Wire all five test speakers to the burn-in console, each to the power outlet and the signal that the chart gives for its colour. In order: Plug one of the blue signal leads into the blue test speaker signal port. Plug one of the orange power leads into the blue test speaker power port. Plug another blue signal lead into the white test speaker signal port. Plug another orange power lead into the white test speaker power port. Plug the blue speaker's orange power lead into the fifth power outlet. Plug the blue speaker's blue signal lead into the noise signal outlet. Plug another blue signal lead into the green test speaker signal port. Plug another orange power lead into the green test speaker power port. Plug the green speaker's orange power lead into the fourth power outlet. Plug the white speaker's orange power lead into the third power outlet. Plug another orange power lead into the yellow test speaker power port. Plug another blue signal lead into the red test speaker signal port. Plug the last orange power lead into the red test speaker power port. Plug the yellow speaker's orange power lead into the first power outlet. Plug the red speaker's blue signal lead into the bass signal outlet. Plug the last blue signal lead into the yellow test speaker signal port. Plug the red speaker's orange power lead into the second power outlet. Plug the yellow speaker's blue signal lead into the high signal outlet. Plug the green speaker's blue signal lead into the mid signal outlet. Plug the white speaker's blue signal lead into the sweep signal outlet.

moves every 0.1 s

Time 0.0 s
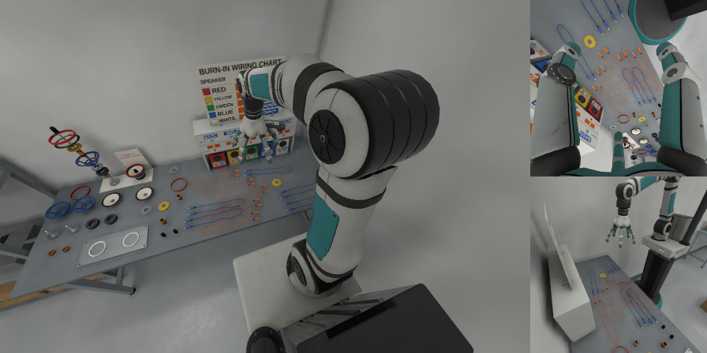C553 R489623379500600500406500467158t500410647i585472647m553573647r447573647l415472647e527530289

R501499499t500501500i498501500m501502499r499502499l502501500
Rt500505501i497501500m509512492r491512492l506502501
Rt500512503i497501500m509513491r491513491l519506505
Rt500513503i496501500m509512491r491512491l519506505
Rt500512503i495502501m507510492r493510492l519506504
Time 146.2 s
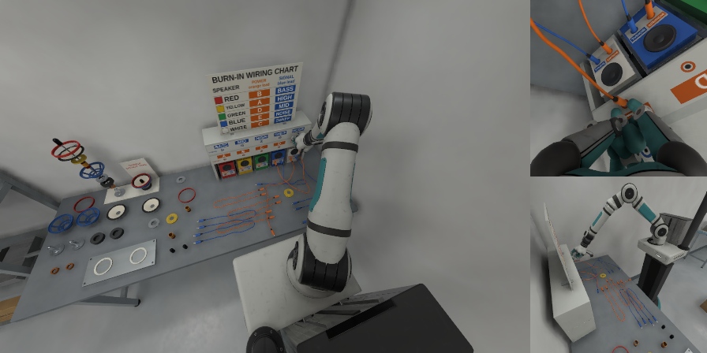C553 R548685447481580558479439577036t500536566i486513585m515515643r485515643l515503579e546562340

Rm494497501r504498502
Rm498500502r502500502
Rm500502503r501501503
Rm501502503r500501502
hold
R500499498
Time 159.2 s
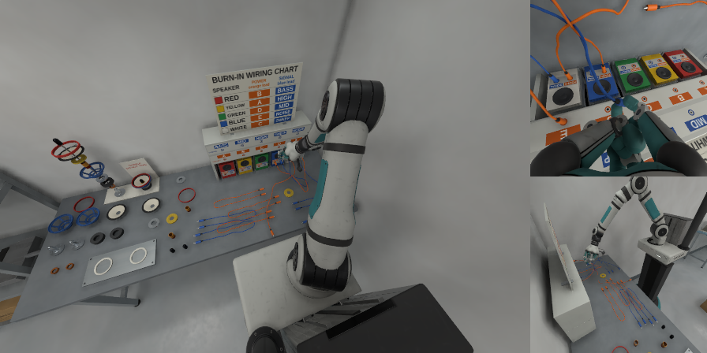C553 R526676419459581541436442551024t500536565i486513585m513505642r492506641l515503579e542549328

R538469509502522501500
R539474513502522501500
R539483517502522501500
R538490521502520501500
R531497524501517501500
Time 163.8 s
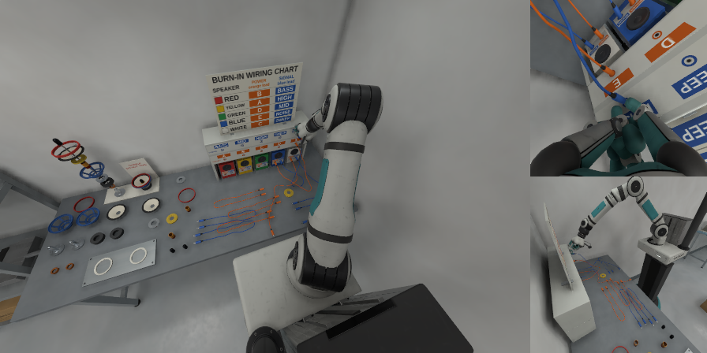C553 R548666447483582555484443580030t500536565i486513585m514511640r489510639l515503579e544553333

Rm500505505r498506505
Rt500496527m495501503r500502504
Rt500496527m490497500
Rm489498500r501499502
Rm492498501
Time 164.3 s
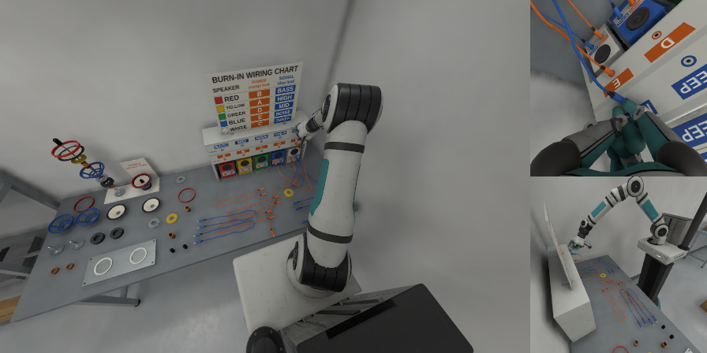C553 R548666447482582555483443580029t500535564i486513585m508512643r488514645l515503579e544553333

Rt500498528m498500502
Rm505502503
Rm512504503
Rm515503502
R501500498m514501499
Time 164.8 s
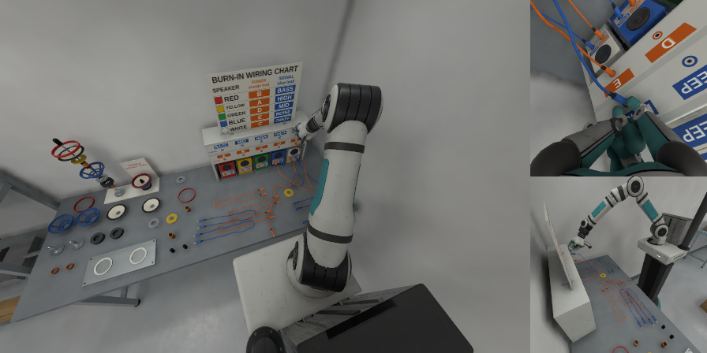C553 R548666447482582555483443580035t500536565i486513584m517513646r488515645l515503579e544553333

R501500494501499500500m510503499
R502500490502498499500t500496527m502505498
R503501487503497499500m493502500r501500500
R504501486503497499500m489500501r501500501
R504501486503497498500t500498528m490498501
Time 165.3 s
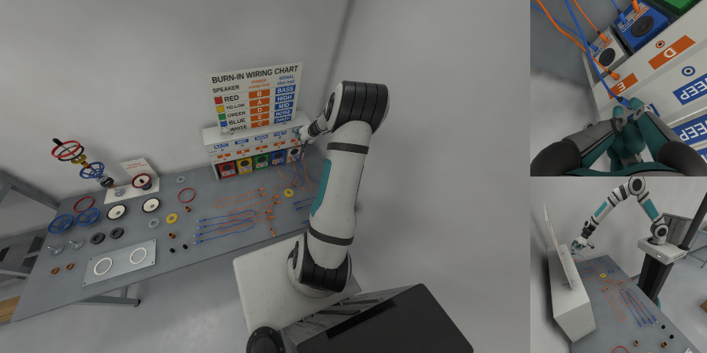C553 R550667442481580557479440577035t500535564i486513585m516516646r488515646l515503579e545551330

R503502487502497498500m494498501r501500501
R502503491501498499500m497499501
R502502495501499499500
Rm499500500
Rt500496527
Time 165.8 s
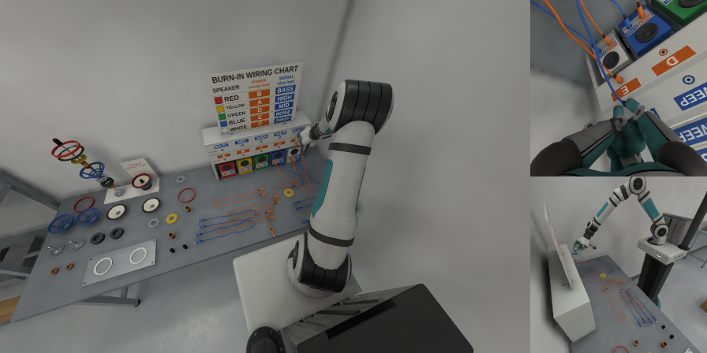C553 R551668439482579558476439575032t500535564i486513585m511515646r489515647l515503579e546550329

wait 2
R499498501
R498498503t500498528
R497499504
R498499504
R499498502
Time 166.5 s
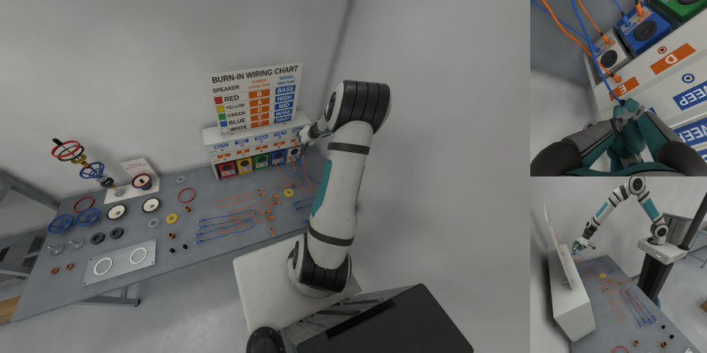C553 R550668441482579558476439575033t500536565i486513584m511515646r489515647l515503579e545551329

hold
R500499499t500496527
hold
Rm495493500r505493500
Rm493490496r508490496
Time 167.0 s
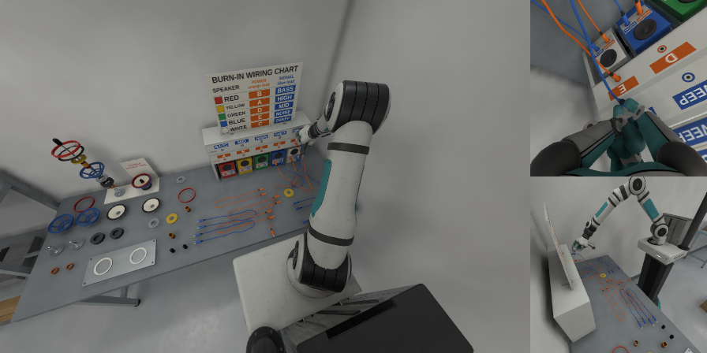C553 R550668441482579558476439575029t500535564i486513585m510513647r490513647l515503579e545551330

Rm492490495r508489495
Rm489488491r511487490
Rr508491492
hold
hold
